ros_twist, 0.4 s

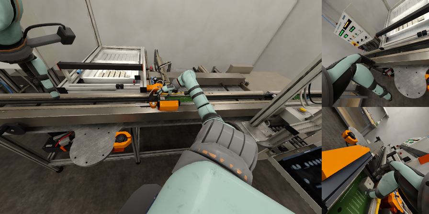R 404 -548 134, 26 4 -96, 66 72 21, 40, tips 12 12 104, 17 65 106, 3 65 105. L 460 -84 408, 0 0 -100, -100 0 0, 81, tips 13 10 103, 18 -89 104, 3 -90 105. Camera 97 -70 587, 39 -60 -69, -79 -61 8

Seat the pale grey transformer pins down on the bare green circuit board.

right_twist: {linear: {x: -0.037, y: 0.009, z: 0.174}, angular: {x: 0.00, y: 0.00, z: 0.00}}
right_gripper: {position: 0.040}
right_thumb: {thumb_x: 0.000, thumb_y: 0.000, thumb_z: 0.000}
right_index: {index_x: 0.000, index_y: 0.000, index_z: 0.000}
right_middle: {middle_x: 0.000, middle_y: 0.000, middle_z: 0.000}
left_twist: {linear: {x: 0.000, y: 0.000, z: 0.000}, angular: {x: 0.00, y: 0.00, z: 0.00}}
left_gripper: {position: 0.081}
left_thumb: {thumb_x: 0.000, thumb_y: 0.000, thumb_z: 0.000}
left_index: {index_x: 0.000, index_y: 0.000, index_z: 0.000}
left_middle: {middle_x: 0.000, middle_y: 0.000, middle_z: 0.000}
